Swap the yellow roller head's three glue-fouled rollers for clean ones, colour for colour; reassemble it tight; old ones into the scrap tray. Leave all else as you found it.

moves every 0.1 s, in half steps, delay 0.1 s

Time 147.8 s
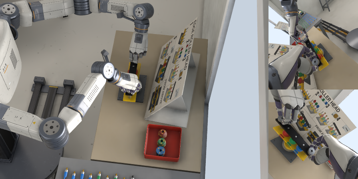C557 R486906515500600501599500516024t514527624i524566626m506564626r490543556l478542551e419860438 L493906558500600500521500598023t515474624i524435626m506439625r490457556l478458551e432878615

R498466499t501487500i499513499m500515499l500499504 L498466501t500513500i500486499m500481500r500502504l500501504
R495446494t500492501i500509500m500511500r500498506l500499503 L494446505t500508500i500490499m500487500r500504505l500501503
R484434489m500505500r500499504l501499505 L488432513r500501506l501501505
R461434476 L468434530t500499500i499500500m501500500r500500504
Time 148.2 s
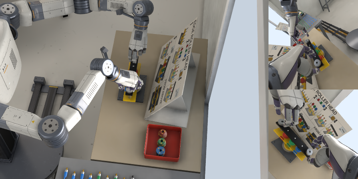C557 R486898514500600501599500515049t515515624i524578625m506579625r490541561l478540554e419855437 L492898559500600500522500598049t515486624i524421625m506421625r490460560l478460554e432874616

R437446465r500500502l500500503 L448446550r500499503l500500503
R429460457r500500502l500500502 L438462557r500500502l500500502e462498568
R433470460r500500502l500500502 L440470556r500500502e460496566
R449480469r500500502 L457482542
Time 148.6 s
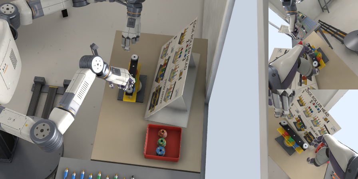C557 R475888508501600501599499515049t515515625i524579626m506579625r490541563l478540558e414851429 L483888567501600500522500598048t515485624i523422625m507422625r490459564l478460558e428873625

R467488478r500500502 L473488530l501500501
R485494487l501499501 L488494513
R495498496 L496498505r500501501l500501501
hold
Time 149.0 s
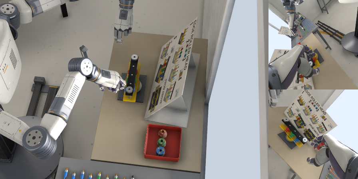C557 R467885504501600501599499515049t515515625i524579626m506579625r490541566l479539560e410849423 L477885574500600500522500598048t515485624i523422625m507422625r490459565l479460559e423873632

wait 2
Ll501500500
R501502502 L499502502
L501502502
hold
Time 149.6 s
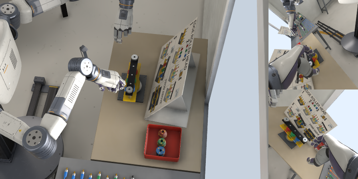C557 R468885504500600501599500515049t515515625i524579626m506579625r490541566l479539560e410849423 L477886574500600500522500598048t515485624i523422625m507422625r490460566l479461560e423873632

hold
hold
hold
hold
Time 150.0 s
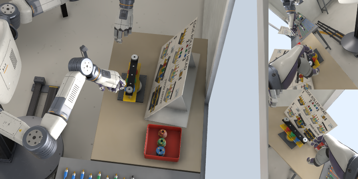C557 R468885504500600501599500515049t515515625i524579626m506579625r490541566l479539560e410849423 L477886574500600500522500598048t515485624i523422625m507422625r490460566l479461560e423873632

hold
hold
hold
hold
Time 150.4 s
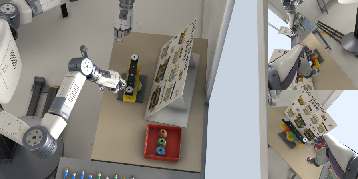C557 R468885504500600501599500515049t515515625i524579626m506579625r490541566l479539560e410849423 L477886574500600500522500598048t515485624i523422625m507422625r490460566l479461560e423873632

done
